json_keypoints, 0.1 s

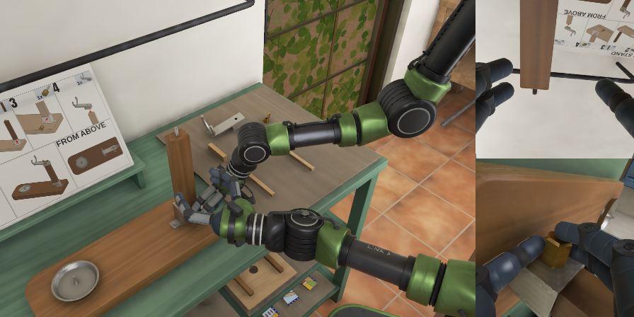R 598 69 70, 45 69 -57, -3 65 76, 13, tips 0 -17 145, 12 9 144, -12 18 147. L 556 129 245, 88 -48 1, 48 88 -2, 72, tips 0 45 145, 12 -44 147, -12 -44 147. Base. Camera 264 657 859, 27 -69 -67, -94 -35 -1
{"right": {"points": [543.4, -13.8, 137.5, 598.2, 58.1, 56.9, 597.1, 79.6, 82.2], "thumb": [0.0, -16.9, 144.8], "index": [11.5, 8.7, 144.5], "middle": [-11.5, 18.1, 147.2]}, "left": {"points": [450.6, 186.3, 244.2, 578.0, 169.2, 244.0, 534.0, 88.5, 245.9], "thumb": [0.0, 45.2, 145.4], "index": [11.5, -43.8, 146.7], "middle": [-11.5, -43.8, 146.6]}, "base": [0.0, 0.0, 0.000]}

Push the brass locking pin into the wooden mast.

{"right": {"points": [540.8, -17.8, 140.7, 595.7, 52.3, 58.0, 594.5, 77.4, 87.5], "thumb": [0.0, -19.9, 144.8], "index": [11.5, 12.7, 144.5], "middle": [-11.5, 20.3, 146.9]}, "left": {"points": [450.6, 186.3, 244.3, 577.9, 169.1, 244.1, 534.0, 88.6, 246.0], "thumb": [0.0, 45.4, 145.4], "index": [11.5, -43.8, 147.0], "middle": [-11.5, -43.8, 147.0]}}
